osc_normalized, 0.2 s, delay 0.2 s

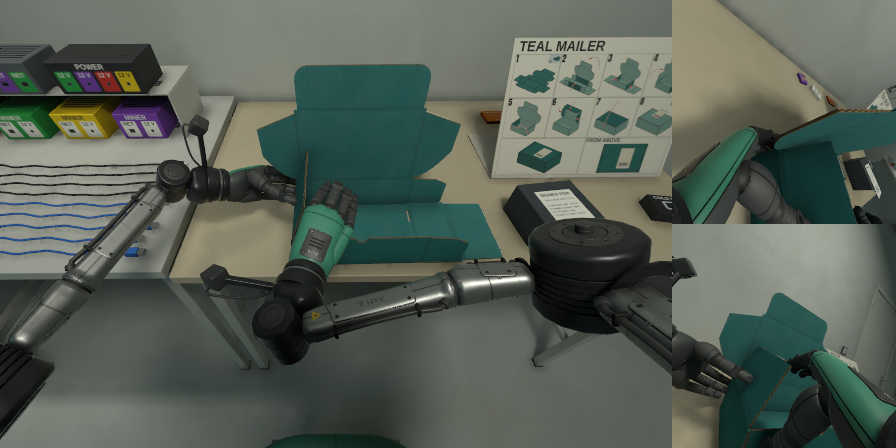R 483 31 888, 76 -2 -64, 59 -38 71, 96, tips 15 -11 122, 21 106 124, 4 107 125, -13 107 122, -28 104 102. L 577 74 866, -22 -95 -22, -90 11 42, 96, tips 14 12 123, 21 -106 124, 4 -107 125, -13 -106 122, -28 -104 103. Base. Head 0 42. Camera 142 0 1279, 64 0 -77, 0 -100 0

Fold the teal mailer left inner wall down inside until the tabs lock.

[0.000, 0.000, 0.000, 0.000, 0.000, 0.000, -1.00, 0.000, 0.000, 0.000, 0.000, 0.000, 0.000, 0.000, 0.000, 0.000, 0.000, 0.000, 0.000, 0.000, 0.000, 0.000, 0.003, -0.014, -0.004, 0.033, -0.014, 0.061, -1.00, 0.000, 0.000, 0.000, 0.000, 0.000, 0.000, 0.000, 0.000, 0.000, 0.000, 0.000, 0.000, 0.000, 0.000, 0.000, 0.000, 0.000, 0.000, 0.000, 0.000]
